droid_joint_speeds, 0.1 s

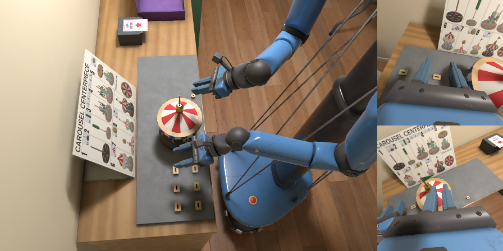R joints -49 -13 125 134 87 59, 420 -66 281, 75 -23 -62, -30 -95 -1, 16. L joints -19 -17 105 -26 -37 -148, 497 135 162, 82 0 -57, -1 -100 0, 45. Torso joints 831. Base. Camera 515 499 1090, -6 -46 -88, -100 8 3

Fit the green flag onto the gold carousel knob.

[0.06, -0.16, 0.19, 0.03, -0.02, -0.06, 0.83, 0.02, 0.00, -0.01, 0.03, 0.01, -0.03, 0.52, 0.000, 0.000, 0.000, 0.00]
